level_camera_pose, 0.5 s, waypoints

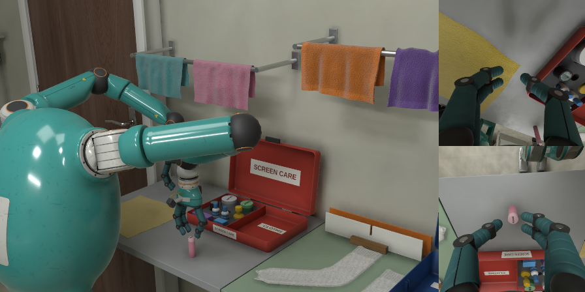R -111 757 1530, 0 100 1, -75 0 66, 31, tips 0 -25 145, 12 23 147, -12 24 147. L -174 743 1871, 0 100 0, 98 0 -20, 28, tips 0 23 146, 12 -22 147, -12 -22 147. Base. Camera 846, -1 31 95, 100 4 0
R472689632500600501425500566031t500500500i500500500m500500500 L457686718500600500598500480028t500500500i500500500m500500500 B500500500

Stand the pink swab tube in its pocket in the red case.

R472695633500600501425500566025t500503500i500496499m500497499 L444687726501600500584500446029
